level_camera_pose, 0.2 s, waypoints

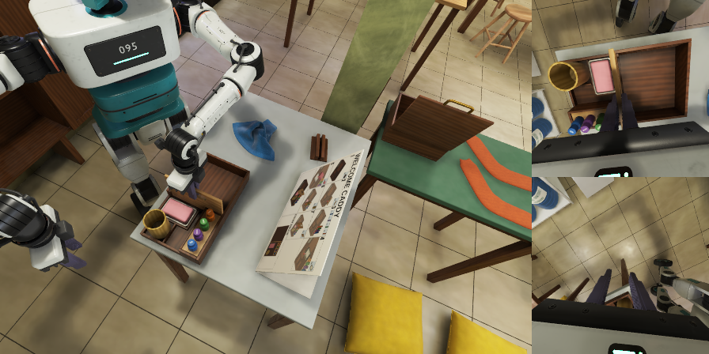R -405 761 195, -1 100 0, -48 -1 88, 42. L -147 818 414, 0 100 0, 41 0 91, 8. Base. Camera 935, 9 86 51, 99 -10 0
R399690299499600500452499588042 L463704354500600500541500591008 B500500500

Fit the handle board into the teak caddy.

L463705354500600500541500591000
